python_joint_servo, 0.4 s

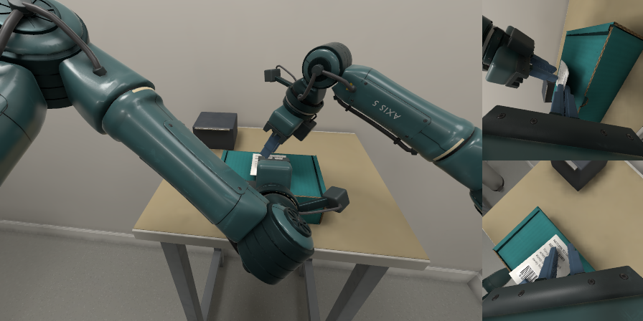R joints 84 18 -65 81 -99 87 -1, 548 -2 101, 20 37 -91, 88 -48 -1, 20. L joints 115 5 -116 125 -142 97 38, 456 -3 102, 94 2 -34, -34 0 -94, 0. Torso joints 285. Base. Camera 116 11 377, 81 10 -58, 12 -99 0
right.servo_j([1.458, 0.323, -1.133, 1.422, -1.731, 1.520, -0.021])
right.gripper.move(0.020)
left.servo_j([2.009, 0.083, -2.022, 2.180, -2.473, 1.693, 0.670])
left.gripper.move(0.000)
torso.move(0.285)
base.move(0.000, 0.000, 0.000)

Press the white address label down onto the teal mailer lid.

right.servo_j([1.438, 0.322, -1.144, 1.427, -1.746, 1.497, -0.021])
left.servo_j([2.012, 0.083, -2.023, 2.178, -2.470, 1.690, 0.670])
left.gripper.move(0.001)
